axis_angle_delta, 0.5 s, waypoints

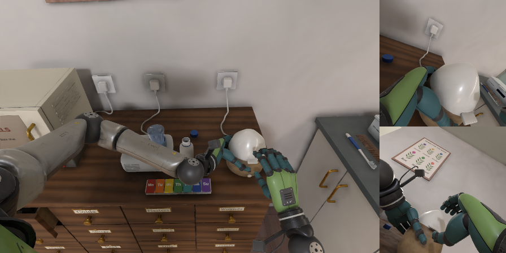R 587 76 1040, 42 87 -27, 12 25 96, 56, tips 15 12 124, 21 83 126, 4 82 126, -13 83 121, -27 85 109. L 636 163 982, 75 -51 -42, -57 -82 -2, 96, tips 15 21 118, 21 -112 120, 4 -113 121, -12 -111 120, -28 -105 101. Camera 204 -111 1531, 46 59 -66, 77 -64 -3

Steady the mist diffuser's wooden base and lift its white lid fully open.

right position: 1.7 2.6 0.1; rotation: 0.05 -0.05 -1.00 0.9; gripper: 5.6; thumb: 0.0 0.0 0.0; index: 0.0 0.0 0.0; middle: 0.0 0.0 0.0; ring: 0.0 0.0 0.0; little: 0.0 0.0 0.0
left position: 0.0 0.1 0.0; rotation: -0.74 0.67 0.10 0.2; gripper: 9.6; thumb: 0.0 -0.2 0.0; index: 0.0 0.4 0.2; middle: 0.0 0.1 0.0; ring: 0.0 0.1 0.0; little: 0.0 0.0 0.0
